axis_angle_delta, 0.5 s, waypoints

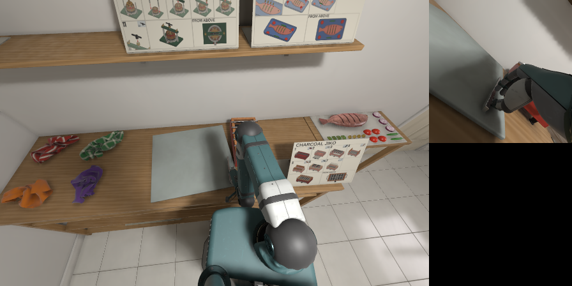R 415 124 33, 41 12 -90, 86 27 43, 22, tips 15 29 124, 22 66 126, 4 66 126. Base. Head 7 55. Camera 11 182 953, 57 7 -82, 12 -99 0

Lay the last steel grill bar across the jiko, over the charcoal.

position: -0.1 6.7 0.0; rotation: -0.02 0.00 1.00 9.2; gripper: 2.2; thumb: 0.1 -0.1 0.0; index: 0.0 0.0 0.0; middle: 0.0 0.0 0.0
base: 0.0 0.0 0.0
